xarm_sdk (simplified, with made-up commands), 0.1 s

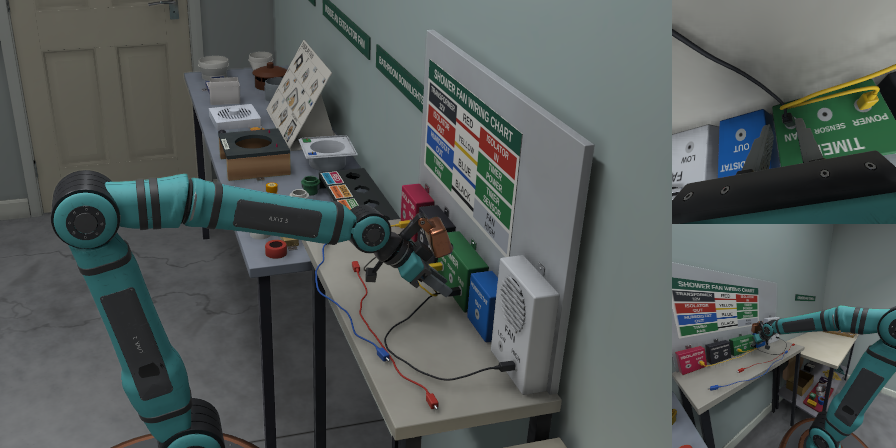R 618 26 62, 75 -2 -66, 3 100 0, 32. Camera 137 -1502 1019, 14 88 -46, 99 -16 0
arm.set_servo_cartesian([617.7, 25.9, 61.9, 179.8, 48.6, 178.3])
arm.set_gripper_position(244)

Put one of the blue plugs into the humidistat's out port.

arm.set_servo_cartesian([588.3, 14.7, 71.9, 179.9, 48.6, 166.8])
